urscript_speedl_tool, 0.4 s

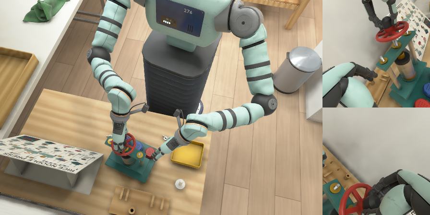R -129 860 292, 0 100 0, -25 0 -97, 23, tips 13 18 105, 20 53 106, 5 54 106. L 19 927 291, -19 97 18, 71 0 71, 81, tips 13 10 103, 20 -87 105, 5 -90 106. Base. Camera 1164, 1 89 45, 100 -1 0

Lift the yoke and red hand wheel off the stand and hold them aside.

speedl(in_tool([-0.001, -0.002, -0.005, 0.00, 0.00, 0.00]), a=5) # right
rq_move(239) # right
set_thumb([0.005, 0.051, -0.016]) # right
set_index([-0.004, -0.028, -0.009]) # right
set_middle([0.000, -0.026, -0.012]) # right
speedl(in_tool([0.000, 0.000, 0.000, 0.00, 0.00, 0.00]), a=5) # left
rq_move(0) # left
set_thumb([0.000, 0.000, 0.000]) # left
set_index([0.000, 0.000, 0.000]) # left
set_middle([0.000, 0.000, 0.000]) # left
set_base([0.000, 0.000, 0.000])
